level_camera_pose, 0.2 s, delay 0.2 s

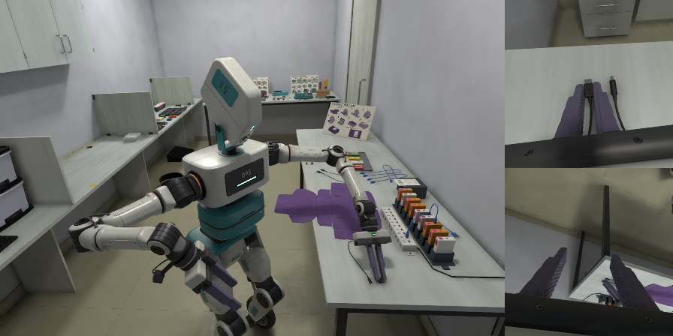R -87 638 601, 57 82 10, -18 0 98, 70. L 429 843 846, 3 70 -71, -100 0 -5, 15. Base. Camera 860, -2 40 91, 100 6 0
R478659400557582510482500598070 L607711461503570429400500495015 B500500500

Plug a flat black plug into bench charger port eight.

L607702461505572431400507500000
